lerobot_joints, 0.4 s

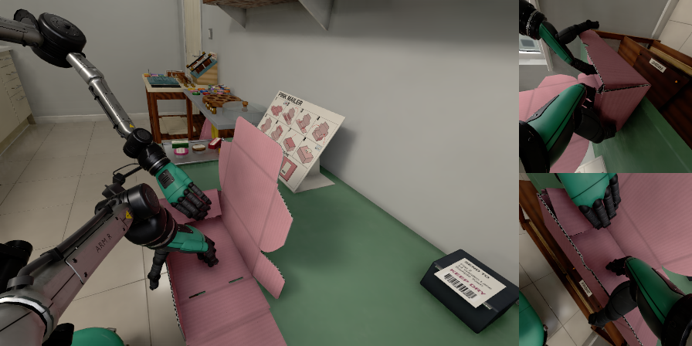R joints 63 41 -95 108 34 -57 59, 412 -64 24, -13 -7 -99, 91 39 -14, 96, tips 16 -9 123, 21 106 124, 4 110 123, -13 107 122, -28 104 102. L joints 83 48 -122 103 -7 -12 28, 489 104 44, 68 2 -74, 2 100 5, 47, tips 15 -20 124, 16 -84 124, 3 -80 125, -12 -76 122, -27 -77 109. Torso joints 317. Base. Camera 375 -423 457, 43 76 -49, 89 -44 9
{"right_j1.pos": 63.0, "right_j2.pos": 41.4, "right_j3.pos": -95.3, "right_j4.pos": 107.6, "right_j5.pos": 34.3, "right_j6.pos": -57.2, "right_j7.pos": 59.0, "right_grip.pos": 100, "right_thumb_x.pos": 15.5, "right_thumb_y.pos": -8.6, "right_thumb_z.pos": 122.6, "right_index_x.pos": 20.8, "right_index_y.pos": 105.6, "right_index_z.pos": 124.0, "right_middle_x.pos": 3.5, "right_middle_y.pos": 109.8, "right_middle_z.pos": 123.5, "right_ring_x.pos": -12.5, "right_ring_y.pos": 107.1, "right_ring_z.pos": 121.9, "right_little_x.pos": -28.0, "right_little_y.pos": 104.2, "right_little_z.pos": 102.3, "left_j1.pos": 82.7, "left_j2.pos": 47.8, "left_j3.pos": -122.3, "left_j4.pos": 102.7, "left_j5.pos": -6.6, "left_j6.pos": -12.3, "left_j7.pos": 28.4, "left_grip.pos": 49, "left_thumb_x.pos": 15.4, "left_thumb_y.pos": -20.4, "left_thumb_z.pos": 124.2, "left_index_x.pos": 16.1, "left_index_y.pos": -84.3, "left_index_z.pos": 124.1, "left_middle_x.pos": 3.1, "left_middle_y.pos": -80.1, "left_middle_z.pos": 125.2, "left_ring_x.pos": -12.4, "left_ring_y.pos": -75.7, "left_ring_z.pos": 121.7, "left_little_x.pos": -27.4, "left_little_y.pos": -77.5, "left_little_z.pos": 108.9, "t1.pos": 317.0, "forward.pos": 0.0, "left.pos": 0.0, "turn_left.pos": 0.0}

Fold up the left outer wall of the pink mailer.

{"right_j1.pos": 63.0, "right_j2.pos": 40.3, "right_j3.pos": -95.7, "right_j4.pos": 105.6, "right_j5.pos": 37.0, "right_j6.pos": -57.3, "right_j7.pos": 57.4, "right_grip.pos": 90, "right_thumb_x.pos": 15.1, "right_thumb_y.pos": -9.1, "right_thumb_z.pos": 122.6, "right_index_x.pos": 21.6, "right_index_y.pos": 105.7, "right_index_z.pos": 123.9, "right_middle_x.pos": 4.6, "right_middle_y.pos": 101.3, "right_middle_z.pos": 126.6, "right_ring_x.pos": -12.5, "right_ring_y.pos": 106.4, "right_ring_z.pos": 121.9, "right_little_x.pos": -28.0, "right_little_y.pos": 104.5, "right_little_z.pos": 102.2, "left_j1.pos": 89.3, "left_j2.pos": 39.0, "left_j3.pos": -132.6, "left_j4.pos": 100.4, "left_j5.pos": 2.1, "left_j6.pos": -19.2, "left_j7.pos": 26.0, "left_grip.pos": 39, "left_thumb_x.pos": 15.9, "left_thumb_y.pos": -21.5, "left_thumb_z.pos": 123.3, "left_index_x.pos": 20.8, "left_index_y.pos": -77.7, "left_index_z.pos": 125.3, "left_middle_x.pos": 4.3, "left_middle_y.pos": -78.7, "left_middle_z.pos": 125.0, "left_ring_x.pos": -12.4, "left_ring_y.pos": -75.8, "left_ring_z.pos": 121.7, "left_little_x.pos": -27.3, "left_little_y.pos": -77.3, "left_little_z.pos": 108.9, "t1.pos": 315.2, "forward.pos": 0.0, "left.pos": 0.0, "turn_left.pos": 0.0}
